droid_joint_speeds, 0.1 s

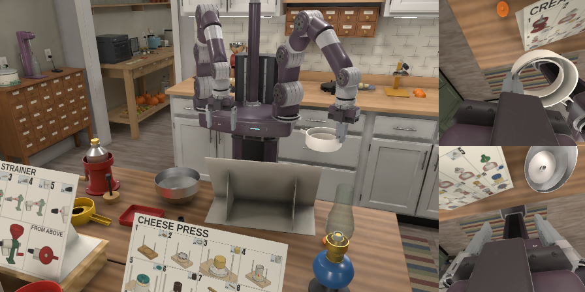R joints -35 1 7 133 0 39 36, 283 -37 1104, 0 0 -100, 0 -100 0, 94. L joints 47 -2 26 108 0 47 -68, 292 426 1110, 0 1 -100, -37 -93 -1, 3. Torso joints 781. Base. Camera 1509 415 1588, -86 -32 -40, -35 94 -1

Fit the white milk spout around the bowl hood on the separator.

[-0.01, -0.20, 0.41, -0.25, 0.00, 0.03, 0.01, 0.00, -0.08, 0.17, -0.74, 0.76, 0.03, -0.17, -0.30, 1.00, 0.006, 0.000, 0.000, 0.00]
